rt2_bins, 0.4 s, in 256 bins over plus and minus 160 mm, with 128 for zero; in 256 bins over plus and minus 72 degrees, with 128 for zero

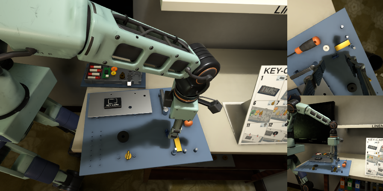R 578 45 94, -1 1 -100, 5 -100 -1, 64. Base. Camera 506 -229 613, -7 59 -81, 99 17 3

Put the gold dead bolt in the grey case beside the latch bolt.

0 150 103 118 128 127 147 137 128 128 128
